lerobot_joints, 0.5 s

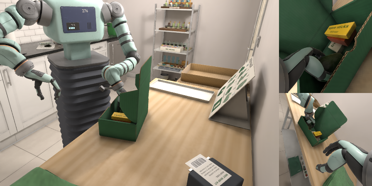R joints 24 65 -27 105 106 -67 -13, 434 -274 205, 3 5 -100, 53 85 6, 40, tips 13 13 104, 18 65 105, 4 66 105. L joints 27 14 -54 90 27 -108 119, 422 71 34, 0 0 -100, -90 -44 0, 55, tips 13 -6 105, 18 -72 105, 4 -76 105. Torso joints 421. Base. Camera 1172 -385 528, -74 53 -41, 58 82 2
{"right_j1.pos": 23.9, "right_j2.pos": 64.6, "right_j3.pos": -26.9, "right_j4.pos": 104.8, "right_j5.pos": 106.2, "right_j6.pos": -67.4, "right_j7.pos": -13.0, "right_grip.pos": 50, "right_thumb_x.pos": 12.7, "right_thumb_y.pos": 12.9, "right_thumb_z.pos": 104.4, "right_index_x.pos": 17.8, "right_index_y.pos": 65.5, "right_index_z.pos": 105.2, "right_middle_x.pos": 3.5, "right_middle_y.pos": 65.9, "right_middle_z.pos": 105.3, "left_j1.pos": 26.7, "left_j2.pos": 14.4, "left_j3.pos": -53.9, "left_j4.pos": 89.6, "left_j5.pos": 27.1, "left_j6.pos": -107.8, "left_j7.pos": 119.4, "left_grip.pos": 68, "left_thumb_x.pos": 13.1, "left_thumb_y.pos": -6.4, "left_thumb_z.pos": 104.9, "left_index_x.pos": 17.7, "left_index_y.pos": -71.8, "left_index_z.pos": 105.1, "left_middle_x.pos": 3.5, "left_middle_y.pos": -75.9, "left_middle_z.pos": 104.7, "t1.pos": 421.2, "forward.pos": 0.0, "left.pos": 0.0, "turn_left.pos": 0.0}

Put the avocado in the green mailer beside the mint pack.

{"right_j1.pos": 23.9, "right_j2.pos": 64.7, "right_j3.pos": -26.9, "right_j4.pos": 104.9, "right_j5.pos": 106.2, "right_j6.pos": -67.3, "right_j7.pos": -13.0, "right_grip.pos": 50, "right_thumb_x.pos": 12.3, "right_thumb_y.pos": 12.8, "right_thumb_z.pos": 104.2, "right_index_x.pos": 18.3, "right_index_y.pos": 64.8, "right_index_z.pos": 105.2, "right_middle_x.pos": 3.9, "right_middle_y.pos": 65.7, "right_middle_z.pos": 105.3, "left_j1.pos": 26.1, "left_j2.pos": 14.3, "left_j3.pos": -51.9, "left_j4.pos": 92.6, "left_j5.pos": 28.4, "left_j6.pos": -111.3, "left_j7.pos": 118.8, "left_grip.pos": 77, "left_thumb_x.pos": 13.2, "left_thumb_y.pos": -2.3, "left_thumb_z.pos": 104.8, "left_index_x.pos": 17.9, "left_index_y.pos": -75.0, "left_index_z.pos": 105.1, "left_middle_x.pos": 3.5, "left_middle_y.pos": -78.8, "left_middle_z.pos": 104.8, "t1.pos": 421.2, "forward.pos": -0.1, "left.pos": 0.1, "turn_left.pos": 0.0}
